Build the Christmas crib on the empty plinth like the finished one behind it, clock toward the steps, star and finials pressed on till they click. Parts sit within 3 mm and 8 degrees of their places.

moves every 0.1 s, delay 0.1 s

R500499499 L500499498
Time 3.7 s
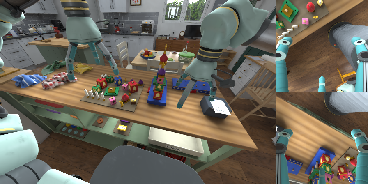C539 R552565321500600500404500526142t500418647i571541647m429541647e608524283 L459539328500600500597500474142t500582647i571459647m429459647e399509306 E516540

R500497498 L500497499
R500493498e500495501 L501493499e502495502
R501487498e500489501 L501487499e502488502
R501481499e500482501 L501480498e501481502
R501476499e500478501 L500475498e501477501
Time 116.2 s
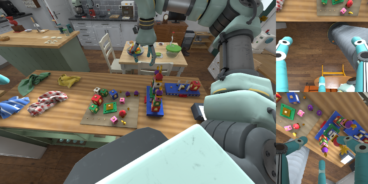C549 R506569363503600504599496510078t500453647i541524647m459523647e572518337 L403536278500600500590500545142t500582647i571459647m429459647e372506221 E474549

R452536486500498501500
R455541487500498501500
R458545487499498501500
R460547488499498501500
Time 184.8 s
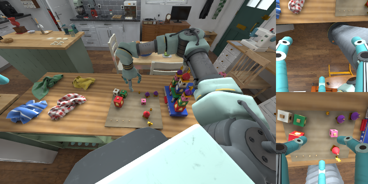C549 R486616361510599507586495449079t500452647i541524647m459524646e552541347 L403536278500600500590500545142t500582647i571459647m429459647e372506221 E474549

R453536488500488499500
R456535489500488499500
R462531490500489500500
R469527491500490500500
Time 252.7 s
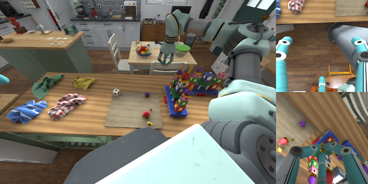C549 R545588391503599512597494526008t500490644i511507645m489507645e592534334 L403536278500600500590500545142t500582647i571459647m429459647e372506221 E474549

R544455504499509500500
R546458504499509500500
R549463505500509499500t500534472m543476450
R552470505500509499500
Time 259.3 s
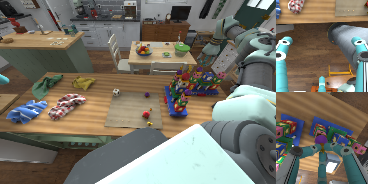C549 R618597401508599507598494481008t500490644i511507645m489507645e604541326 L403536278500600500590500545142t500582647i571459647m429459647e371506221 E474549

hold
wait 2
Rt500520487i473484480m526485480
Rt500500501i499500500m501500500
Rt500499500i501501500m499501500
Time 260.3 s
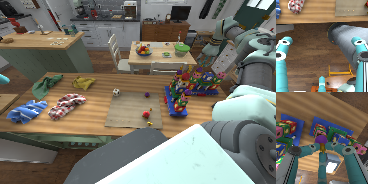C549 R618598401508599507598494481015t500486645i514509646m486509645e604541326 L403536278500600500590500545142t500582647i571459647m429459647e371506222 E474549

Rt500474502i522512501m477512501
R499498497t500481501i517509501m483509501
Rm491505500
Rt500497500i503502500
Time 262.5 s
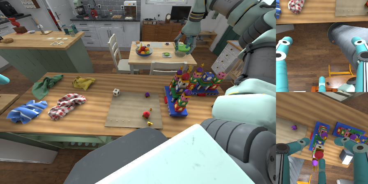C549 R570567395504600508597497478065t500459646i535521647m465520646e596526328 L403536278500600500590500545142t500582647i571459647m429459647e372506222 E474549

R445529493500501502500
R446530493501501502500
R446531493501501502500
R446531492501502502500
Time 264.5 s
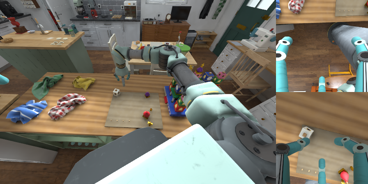C549 R467628383495599511595508469065t500459646i535521647m465520646e533558347 L403536278500600500590500545142t500582647i571459647m429459647e372506221 E474549

R467530496501501502500
R477527496501501502500
R486523497
R494517498
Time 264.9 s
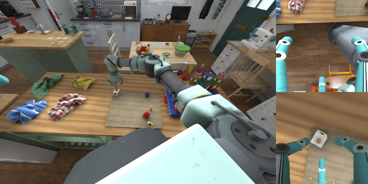C549 R453640382494599511594509468065t500459646i535521647m465520646e518566343 L403536278500600500590500545142t500582647i571459647m429459647e373506221 E474549

hold
hold
hold
hold
hold
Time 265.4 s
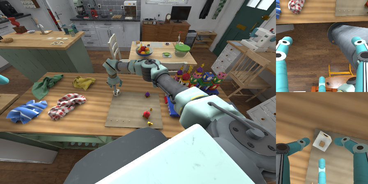C549 R451645382493599512594510468065t500459646i535521647m465520646e516570341 L403536278500600500590500545142t500582647i571459647m429459647e372506221 E474549

R503499499
R504499500
hold
hold
R502498499
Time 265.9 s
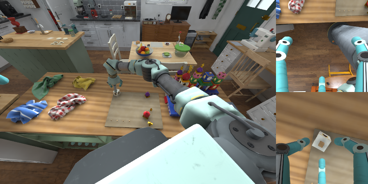C549 R451645382493599512594510468065t500459646i535521647m465520646e516570341 L403536278500600500590500545142t500582647i571459647m429459647e372506221 E474549

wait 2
R502508499
R502518498
R502525497
R502524498
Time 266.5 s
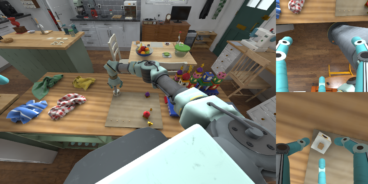C549 R451648382493599512594510468065t500459646i535521647m465520646e515571341 L403536278500600500590500545142t500582647i571459647m429459647e372506221 E474549

R502519499
R502514498
R502507498
hold
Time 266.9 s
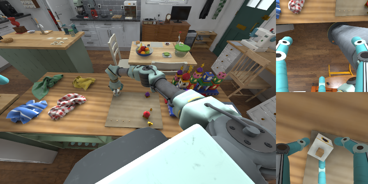C549 R451656382493599512594510468065t500459646i535521647m465520646e513576338 L403536278500600500590500545142t500582647i571459647m429459647e372506221 E474549

R502499499
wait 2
Rt500509500i491494500m509495500
Ri491495501m509495501
Ri491495501m509495501
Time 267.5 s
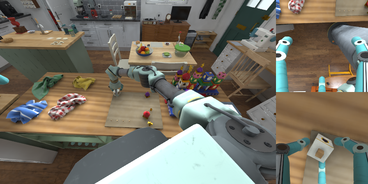C549 R451657382493599512594510468065t500459646i535521647m465520646e513577338 L403536278500600500590500545142t500582647i571459647m429459647e372506221 E474549

Ri490494500m509495500
Rt500502500i490494500m509495500
Rt500503500i489494499m510495500
Rt500505500i488495498m511495500
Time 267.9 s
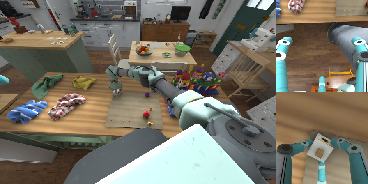C549 R451657382493599512594510468049t500466647i528515649m472515648e513577338 L403536278500600500590500545142t500582647i571459647m429459647e372506221 E474549

Rt500506500m512496499
Rt500508499
Rt500508497
hold
hold
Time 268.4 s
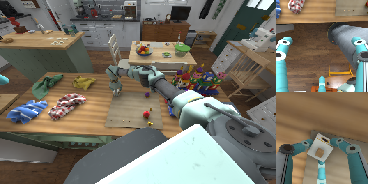C549 R451656382493599512594510468047t500468648i528515650m472515650e513577338 L403536278500600500590500545142t500582647i571459647m429459647e372506221 E474549

R503486499
R505471499
R507454500
R511447499
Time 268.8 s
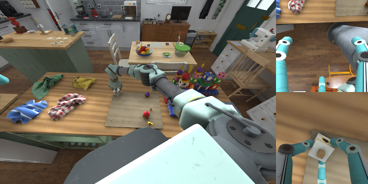C549 R452652382493599512594510468046t500470646i528515650m472515651e515574340 L403536278500600500590500545142t500582647i571459647m429459647e373506221 E474549

R513442499
R515442499
R514445500
R514451500
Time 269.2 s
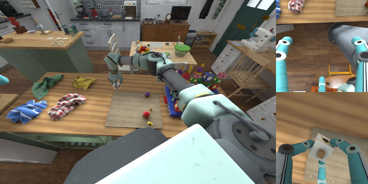C549 R455635382493599512594511468046t500470646i528515650m472515651e523561345 L403536277500600500590500545142t500582647i571459647m429459647e372506221 E474549

R512458500
R510466500
R506478499
hold
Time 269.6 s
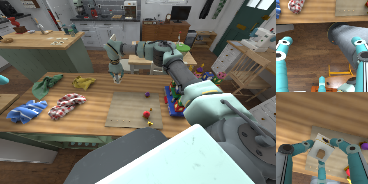C549 R460616382493599512594511468046t500470646i528515650m472515651e528551346 L403536278500600500590500545142t500582647i571459647m429459647e372506221 E474549

hold
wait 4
R501499499
hold
hold
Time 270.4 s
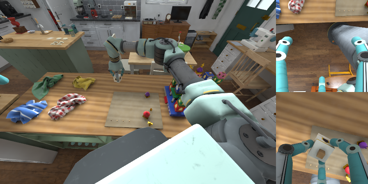C549 R460614382493599512594510468046t500470646i528515650m472515651e529549346 L403536278500600500590500545142t500582647i571459647m429459647e372506221 E474549

B499497499
B495489497
B488477493
B482465489
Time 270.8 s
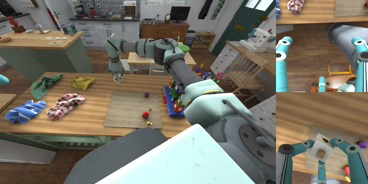C549 R461615382494599512594510468046t500470646i528515650m472515651e530549346 L404537278501600500590499545142t500582647i571459647m429459647e374506221 E474549

B478456486
B474449484
B471444482
B471443482
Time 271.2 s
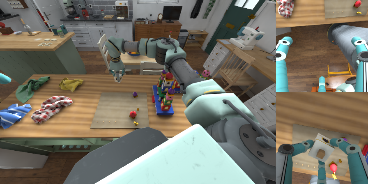C549 R461614382493599512594511468046t500470646i528515650m472515651e527549346 L405536278500600500590500544142t500582647i571459647m429459647e370505221 E474549

B473446483
B475452485
B479459487
R497499498 B484469489
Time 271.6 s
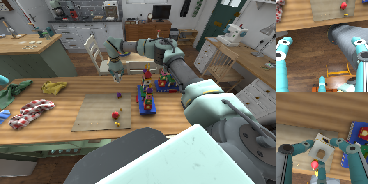C549 R459614382493599512594511468046t500470646i528515650m472515651e527549346 L403536277500600500590500545142t500582647i571459647m429459647e371506221 E474549

B490480493
B496491497
hold
hold
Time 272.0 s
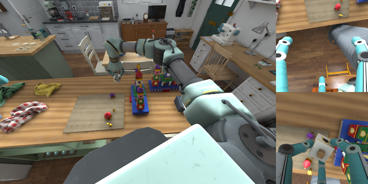C549 R458614383493599512594511468046t500470646i528515650m472515651e525550346 L402536278500600500590500545142t500582647i571459647m429459647e370506221 E474549

hold
hold
hold
hold
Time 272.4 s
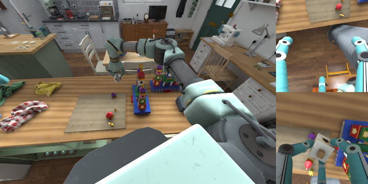C549 R461615382493599512594510468046t500470646i528515650m472515651e530549346 L403536277501600500590500544142t500582647i571459647m429459647e373506221 E474549

hold
hold
hold
hold
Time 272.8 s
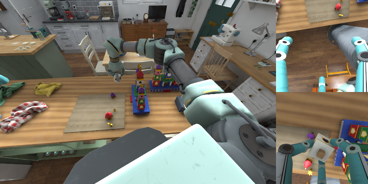C549 R460614382493599512594511468046t500470646i528515650m472515651e528549346 L403536278500600500590500545142t500582647i571459647m429459647e372506221 E474549

hold
R507485500500499500500
R514470502500498500500
R519454503500497500500
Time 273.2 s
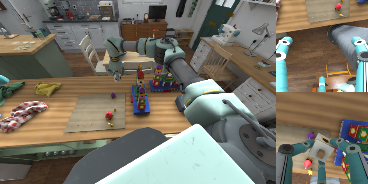C549 R461612383493599512594510469046t500470646i528515650m472515651e529549346 L403536277500600500590500545142t500582647i571459647m429459647e373506221 E474549

R522448504500496500500
R523443504500496500500
R524442505500496500500
R524441504500495500500
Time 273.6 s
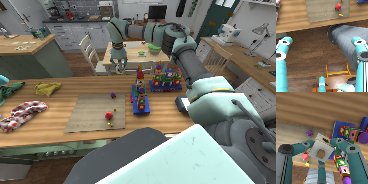C549 R467596384493599512596510473046t500470646i528515650m472515651e535537346 L403536277500600500590500545142t500582647i571459647m429459647e372506221 E474549

R525442505500495500500
R526443505500495500500
R529445506500496500500
R536452508499496500500
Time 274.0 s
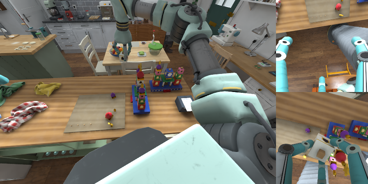C549 R477572387492599511597511480046t500470646i528515650m472515651e541525343 L403536278500600500590500545142t500582647i571459647m429459647e372506221 E474549

R543462510499496500500
R551481512500496500500
R557498513500496500500
R560511514500495500500
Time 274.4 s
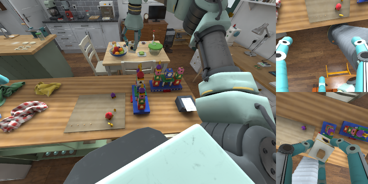C549 R493560391491599510598511485046t500470646i528515650m472515651e550517341 L403536278500600500590500545142t500582647i571459647m429459647e372506221 E474549

R560514514500495500500
R558516514500495499500
R558516513500496499500
R557517513500496499500
